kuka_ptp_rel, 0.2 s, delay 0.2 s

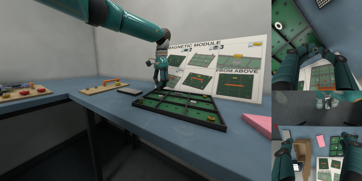R joints 144 77 -63 129 137 -101 2, 289 -150 1085, 0 0 -100, 0 100 0, 126, tips 0 -75 146, 12 74 147, -12 74 147. L joints 119 53 -93 66 -76 79 89, 643 201 834, 0 0 -100, 62 79 0, 4, tips 0 11 145, 12 -11 146, -12 -10 145. Torso joints 371. Base. Head 33 16. Camera 172 50 942, 81 52 -27, 54 -84 0

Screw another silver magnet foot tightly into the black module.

L: PTP_REL {A1 -0.83, A2 -0.33, A3 1.82, A4 -0.13, A5 -1.51, A6 1.05, A7 -24.73}
L: GRIP(0.0)
L: SET_thumb({thumb_x 0.0, thumb_y 1.0, thumb_z 0.0})
